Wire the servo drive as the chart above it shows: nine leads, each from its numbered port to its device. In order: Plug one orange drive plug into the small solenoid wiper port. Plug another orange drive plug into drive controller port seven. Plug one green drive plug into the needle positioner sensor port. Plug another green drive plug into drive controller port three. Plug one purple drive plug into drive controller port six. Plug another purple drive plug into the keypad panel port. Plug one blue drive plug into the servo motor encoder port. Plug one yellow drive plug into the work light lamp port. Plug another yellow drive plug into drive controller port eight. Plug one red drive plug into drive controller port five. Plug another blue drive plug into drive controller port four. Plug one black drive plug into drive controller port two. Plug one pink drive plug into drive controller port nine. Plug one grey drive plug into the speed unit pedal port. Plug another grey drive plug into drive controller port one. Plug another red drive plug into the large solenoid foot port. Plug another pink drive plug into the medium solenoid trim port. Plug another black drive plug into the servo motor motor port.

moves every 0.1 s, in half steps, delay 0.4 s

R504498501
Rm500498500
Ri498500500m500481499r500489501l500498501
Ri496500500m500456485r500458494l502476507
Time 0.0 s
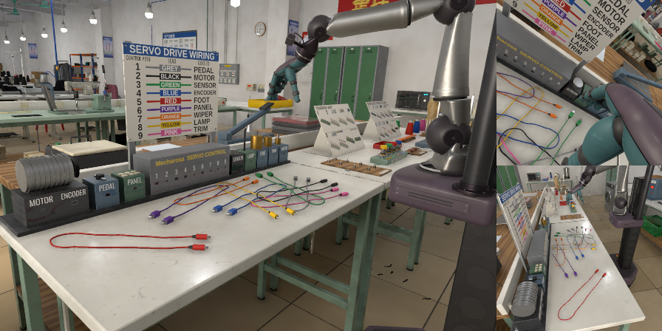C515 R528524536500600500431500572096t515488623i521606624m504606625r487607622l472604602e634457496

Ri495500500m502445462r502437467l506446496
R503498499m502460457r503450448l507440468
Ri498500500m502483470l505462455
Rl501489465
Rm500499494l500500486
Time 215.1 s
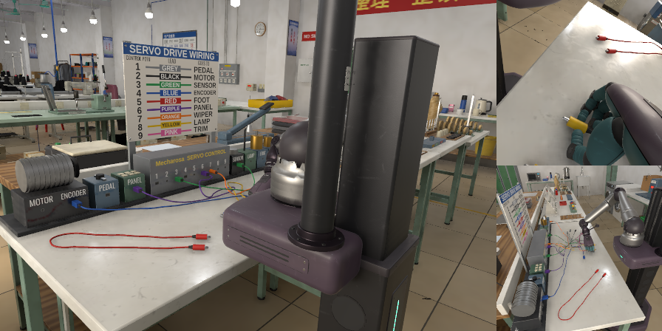C515 R518610486515598486431500428003t518532607i519558608m506543574r490540566l478539559e590513477

Rt501510496i502490495m500500497r500500497
Rm500500497r500500497l500500498
Rm500500497r500500497l500500498
Ri502490495m500500497r500500497l500500498
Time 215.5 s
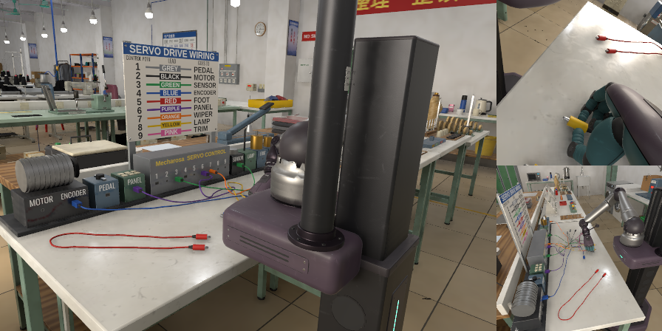C515 R518610486515598486431500428002t518534605i519557607m507544571r490540563l479540557e590513477

hold
Rm500500497r500501498l500501498
hold
hold
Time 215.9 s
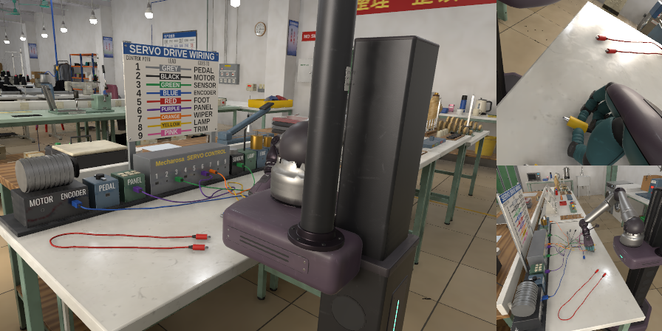C515 R518610486515598486431500428001t518534606i519557607m507544567r490540560l479540555e590513477

R500478500m500501498r499501499l500501498
R501456503500504500500
R502426516500516500500e512462464
R503406531500530500500r500501499e515454452
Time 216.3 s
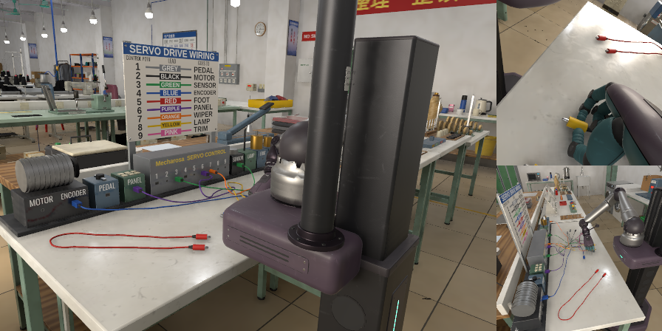C515 R518610486515598486431500428001t518534606i520557608m507544564r491541557l479541552e590513477

R504400555500548500500
R506410571500562500500
R509438585500574500500
R509466590502578501500
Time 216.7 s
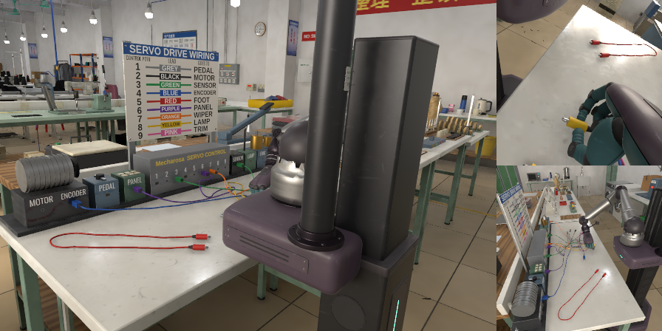C515 R519603488514598485427500431002t518534606i520557608m507545563r490542557l478542551e591510475

R510488594502580501500
R510496594502582501500
R510498594502582501500
R509500592502582501500
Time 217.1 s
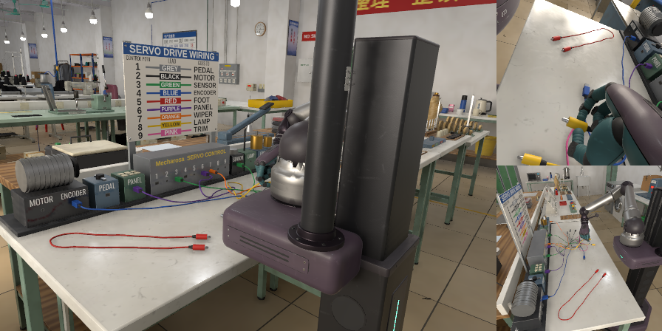C515 R519589500509598481408501461002t518534606i520557608m507545563r490542556l478542551e593502466

R509500592502582501500
R509500592503582499500e487476495
R509498592503582499500e477470499
R509498592503582499500
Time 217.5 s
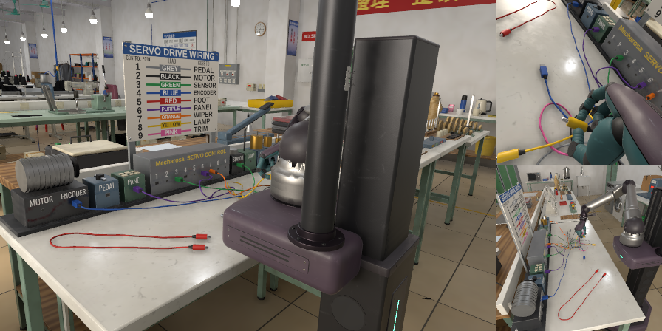C515 R520588517498598480401500511002t518534606i520557608m507545563r490542556l478542551e593499463

R509498592503582499500
R509500592503582499500
R507500589503582499500
R507500589503582499500t503509496i501489494r500501500
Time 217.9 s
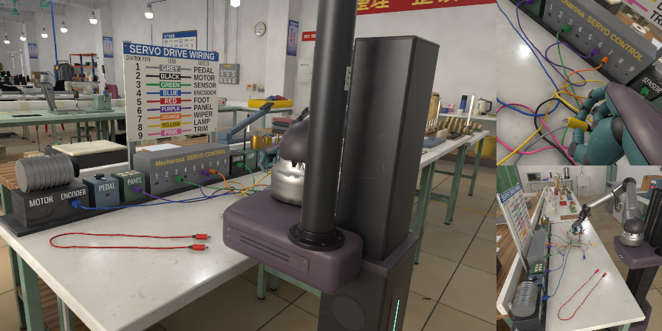C515 R522589533490598483417501555002t517534606i520557608m507545563r490542556l478542551e590494463

R507498589503580499500
R507498591503580499500
R507496589503580497500
R506496588501580496500
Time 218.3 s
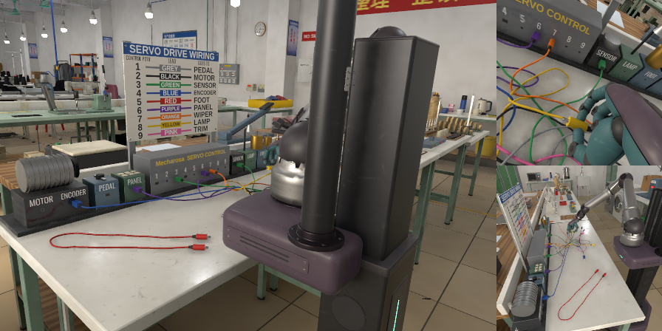C515 R523589548484598489450501587002t518534606i521557608m507545563r490543556l478542551e578486467

R506492588501580496500e302482543
R507492589503580497500e296504541
R507496589503578497500e297530539
R505502584501576496500e303554540
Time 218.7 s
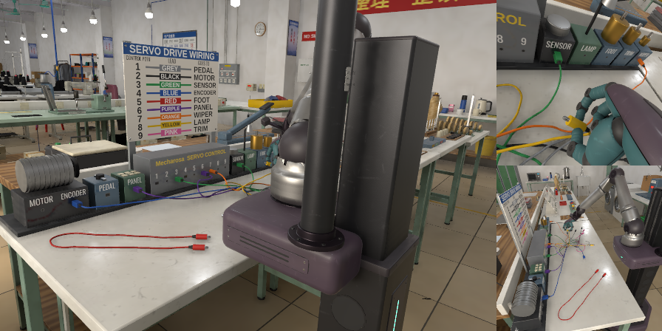C515 R524590563481598497494502600002t519534606i522557608m507545563r490543556l478542551e553478475

R502512576501568496500e327574539
R501520567502560494500e356586537
R501530556501552496500
R500532548501544496500
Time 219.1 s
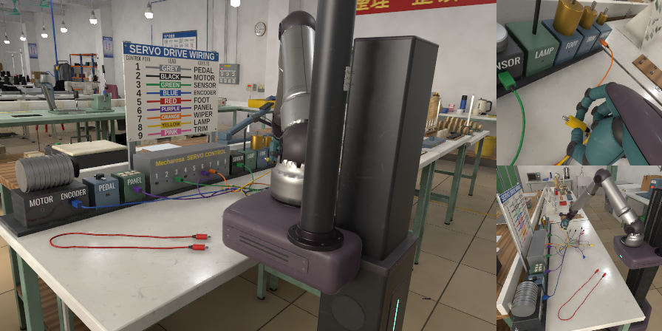C515 R525590576481598504533502595002t519534606i522557608m507545563r490543556l478542551e530479480

R501526530501530498500
Rt502510496i498489493
hold
hold
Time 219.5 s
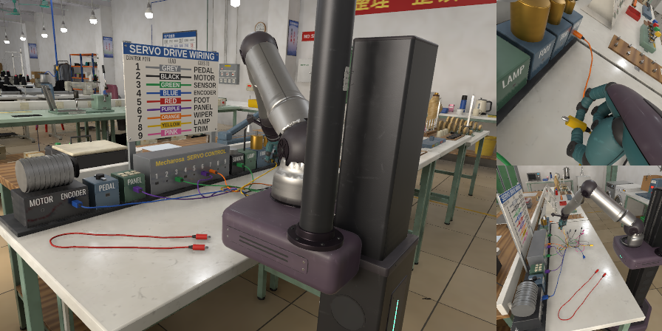C515 R525593588485598511562501578002t519534606i522557608m507545563r490543556l478542551e505491486

R501498498501500498500i502491494
hold
hold
hold
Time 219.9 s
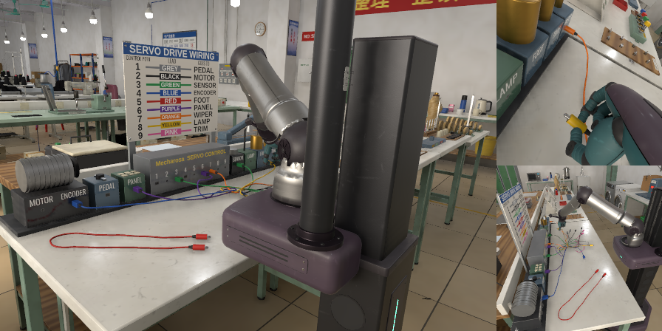C515 R525596591487598512570501572002t520534606i518557608m507545563r490543556l478542551e499499489

R501500498
hold
hold
hold
hold
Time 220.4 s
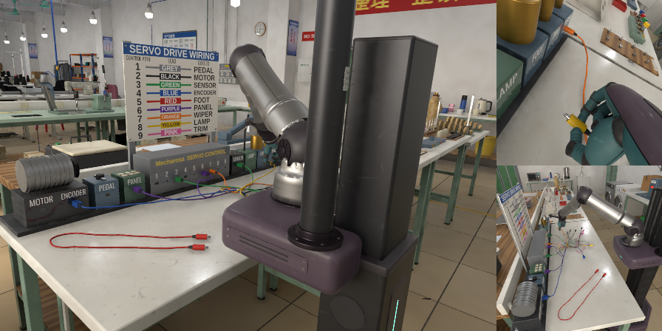C515 R525596591488598512570500572002t520534606i519557607m507545563r490543556l478542551e498499489

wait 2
R477504519496486499500
R453510542493474495500
R435516560492466493500
R432516561493466491500
R443510550497474492500
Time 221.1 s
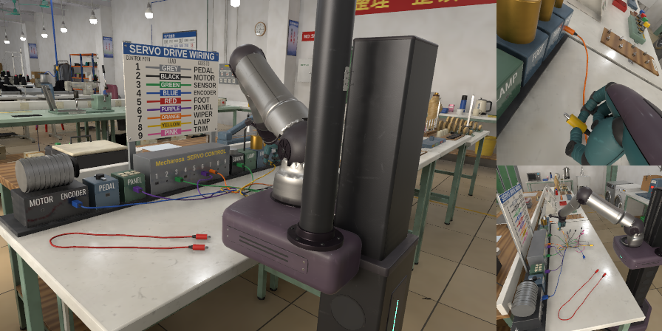C515 R525596591488599512570500572002t520534606i519557607m507545563r490543556l478542551e499500489

R457504537500484496500
R471500523
R483498515t499510495i502490494
R487498510
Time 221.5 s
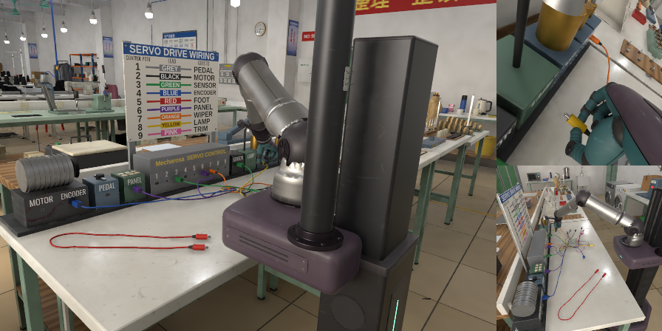C515 R515599600490599506556501583002t521534606i519557607m507545563r490543556l478542551e501507494

R491498507
hold
hold
R495496502
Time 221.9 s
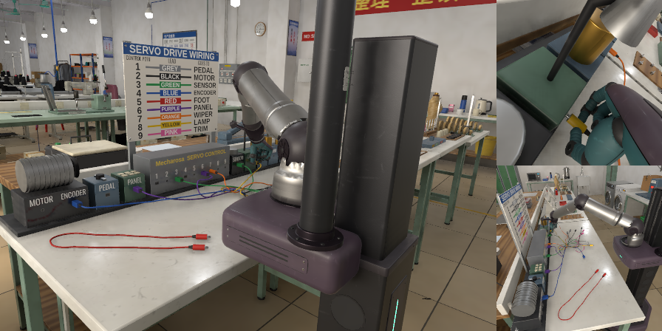C515 R511599604492600505552500586002t521534606i519557607m507545563r490543556l478542551e501510496

hold
hold
hold
Rt501516491i503485490m500500501l500500501
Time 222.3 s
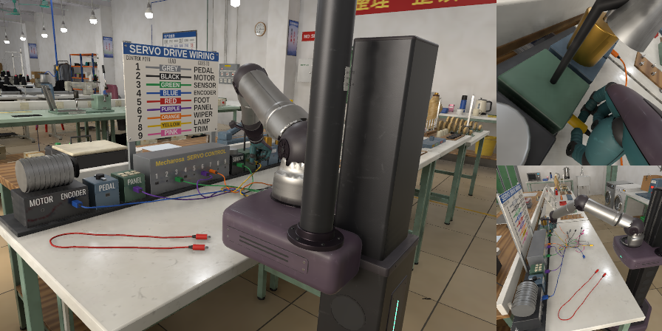C515 R510600605492600505552500585002t519534606i519557607m507545563r490543556l478542551e501511496

Rt502521487i505481486
Ri505480486
R494496500500502500500t502522488i505479486
R492496499500514500500m500500499l501500500
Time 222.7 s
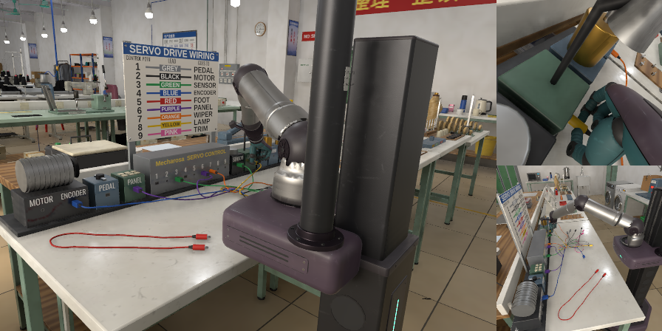C515 R510600605491600505552500585002t519534606i519557607m507545563r490543556l478542551e501512496

R486494499500526500500
R483494500502530501500
R480494501502528501500
R480494503502522501500
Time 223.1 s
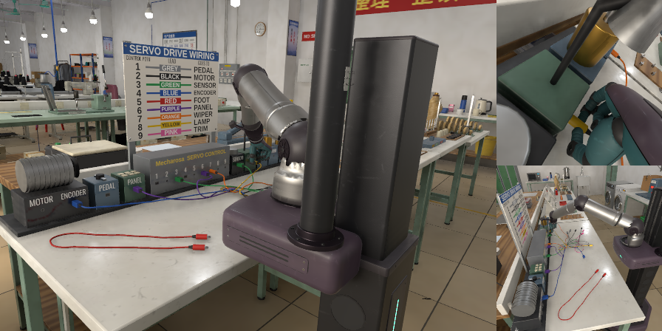C515 R510600605492600505554500584001t519535606i519556608m507545563r490543556l478542551e500512496

R479494504500518500500
R478494506i505479484
R479494509
hold
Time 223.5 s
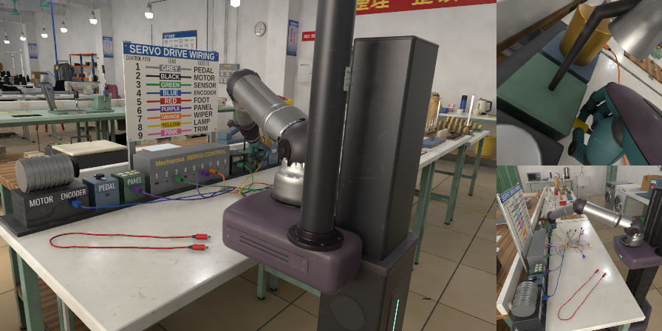C515 R509599605492599507567500574001t517535606i518557608m507545562r490543556l478542551e496516496

R480496507502500501500
hold
R484494502
hold
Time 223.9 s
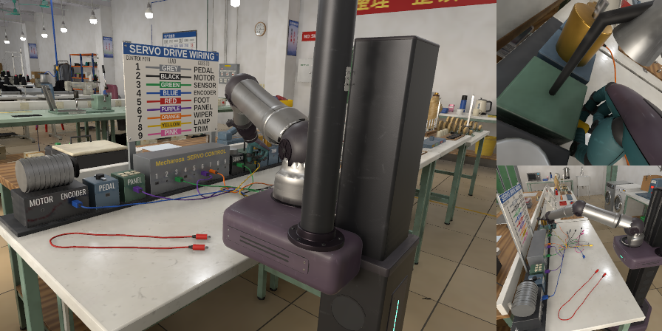C515 R508599605493600507571500571000t516536606i518557608m507545562r490543556l478542551e495519496

hold
R491496501502492501500
R496496499502486501500
R503498497502484501500
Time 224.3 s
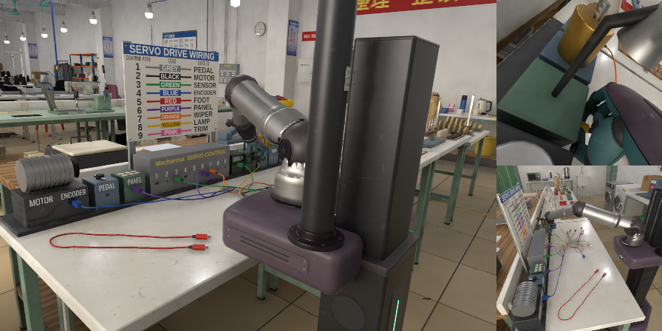C515 R508599606493600507571500570000t516536605i518557608m507545562r490543556l478542551e495519497

R506498496500484500500
R506498496500488500500
hold
R501498496
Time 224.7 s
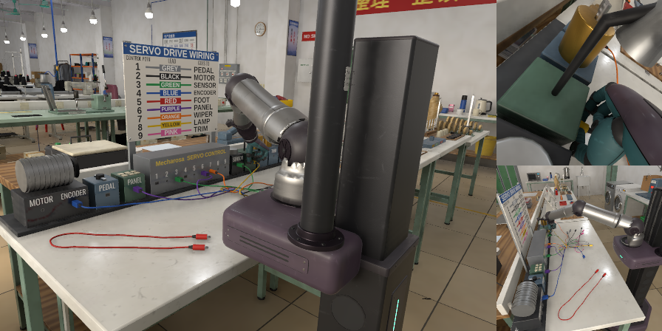C515 R508599606492599507567500574000t517535606i518557608m507545562r490543556l478542551e495517496

hold
hold
hold
Rt503520489i505478483
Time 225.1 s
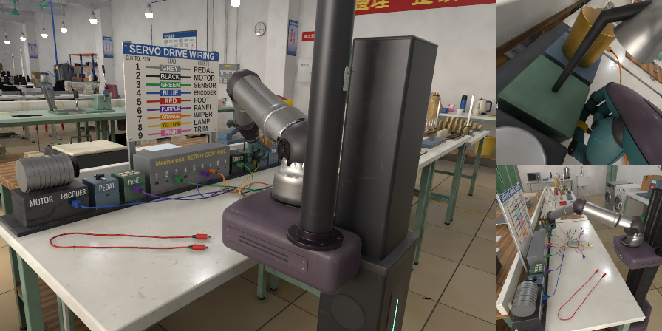C515 R508599605492599506563500577001t518535606i518557608m507545562r490543556l478542551e496515496

R506498496
R508498497
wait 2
R505498498
R503498499t502516492i504483488
Rt500506498i501493497
Rt500499500i500501500
Rt500497500i500503500
Rt500496499i500505499
Rt499493501i499508499m500499505r500498503l500498502
Rt498493502m500499506r500499503l500499503
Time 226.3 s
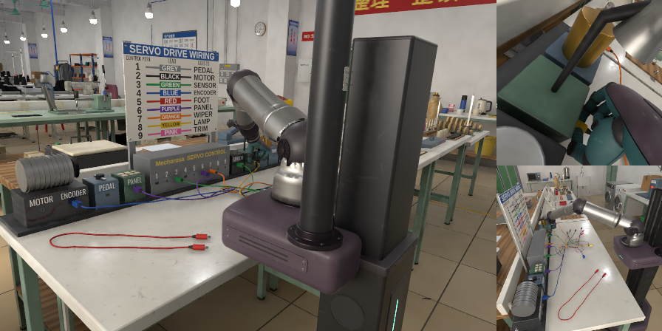C515 R509599605492599506563500577002t519534606i518557608m507545562r490543556l478542551e497515496

Rt499497500i500503500m500501507r500498506l501498506
R501494498t500502499m500500506r500500504l501499504
R504478495t500504499i500499500m500500505r500500504l500500503
R510462491501500503500r500500502l500500502
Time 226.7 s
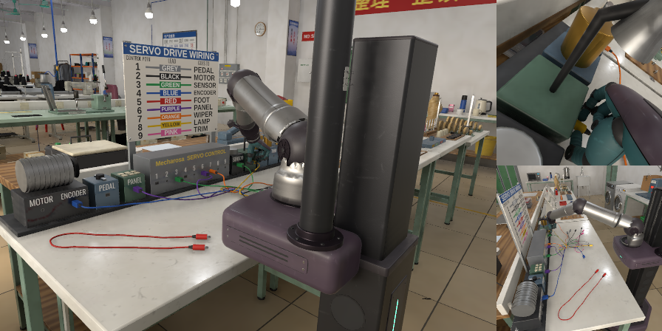C515 R509599605492599506563500577009t519529606i518562608m507544564r490543557l478541552e497515496

R524450477510502513500m500500502r500500502
R540448464519502523500
R548454455525504529500r500499501l500500501
R546464456525504529500r500499501
